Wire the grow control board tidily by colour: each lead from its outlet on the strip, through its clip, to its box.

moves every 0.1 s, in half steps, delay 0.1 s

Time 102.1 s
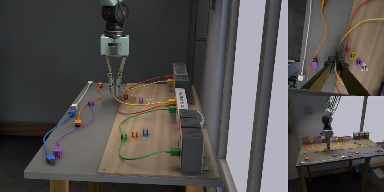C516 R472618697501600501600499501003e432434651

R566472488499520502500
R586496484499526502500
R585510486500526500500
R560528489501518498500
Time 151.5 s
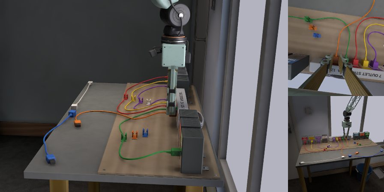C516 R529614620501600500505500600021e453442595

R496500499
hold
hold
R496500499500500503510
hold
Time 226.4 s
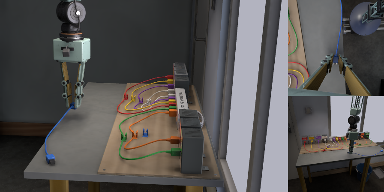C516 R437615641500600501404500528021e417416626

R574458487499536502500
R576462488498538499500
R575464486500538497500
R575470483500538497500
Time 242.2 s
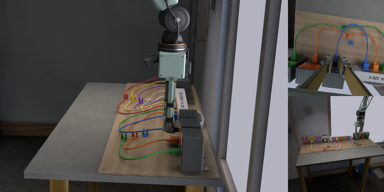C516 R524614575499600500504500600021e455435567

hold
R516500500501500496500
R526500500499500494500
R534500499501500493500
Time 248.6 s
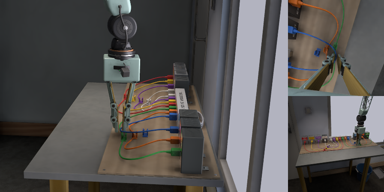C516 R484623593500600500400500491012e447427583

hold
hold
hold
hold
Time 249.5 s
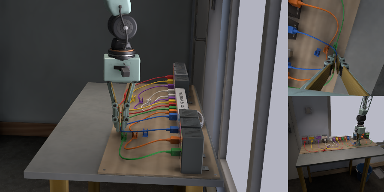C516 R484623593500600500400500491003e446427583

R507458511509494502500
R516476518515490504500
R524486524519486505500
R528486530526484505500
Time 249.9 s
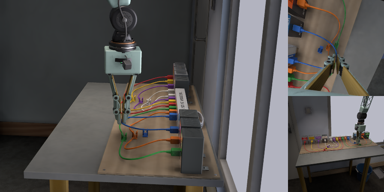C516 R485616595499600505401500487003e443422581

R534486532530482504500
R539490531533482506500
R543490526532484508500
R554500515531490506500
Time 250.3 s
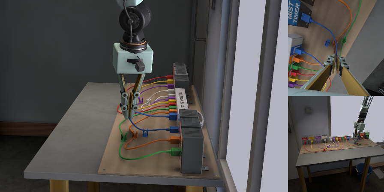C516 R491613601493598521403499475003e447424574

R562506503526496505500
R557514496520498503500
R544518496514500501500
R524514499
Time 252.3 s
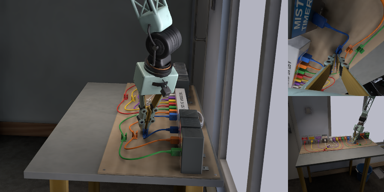C516 R504624601485591538406500465003e460443563

hold
R500500500500500500535
R496498499
R492498497
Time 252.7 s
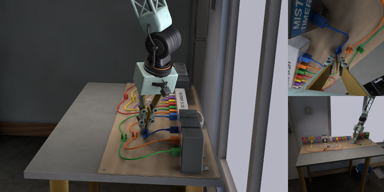C516 R504624601486591538406500465007e460443563

R491496495
R491496495
hold
hold
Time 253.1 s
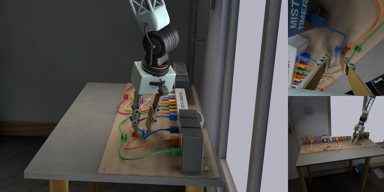C516 R502623600486591538406500465038e460441562

hold
R503478490
R504452482498500499540
R489424479494500498540
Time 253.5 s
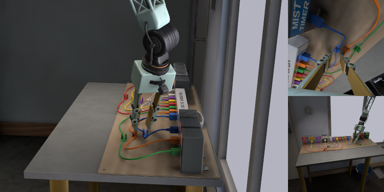C516 R503620599486591538406500465038e459440562

R467414487487500497540
R444416499479500494540
R429422510473500492532
R419426515471498492500
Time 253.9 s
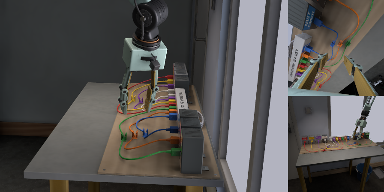C516 R495604597490595530406501466079e448423563

R418424514471498492500
R418424514471498492500
R420426514471498495500
R434440512475498496500
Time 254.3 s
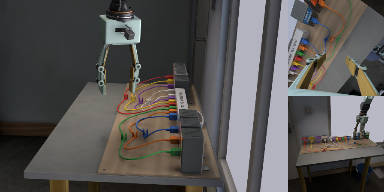C516 R478588599498599511406502465090e428403575

R453456508481500498500
R473478505489500501500
hold
hold
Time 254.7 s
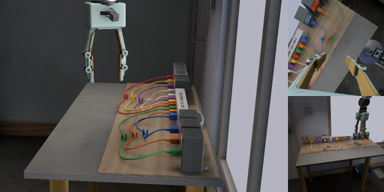C516 R470580601501600500406501465090e414393581

hold
hold
hold
hold
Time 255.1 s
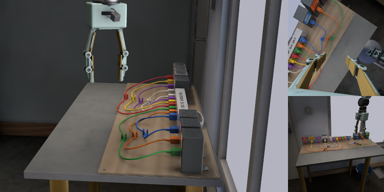C516 R470581601500600500406500465090e415394582

hold
hold
hold
hold
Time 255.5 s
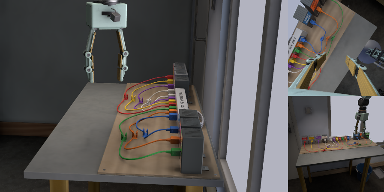C516 R470581601500600500406500465090e415394582

hold
hold
hold
hold
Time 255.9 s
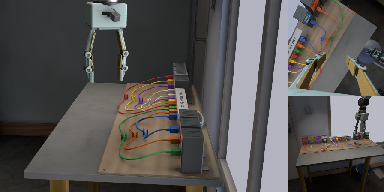C516 R470581601500600500406500465090e415394582

done
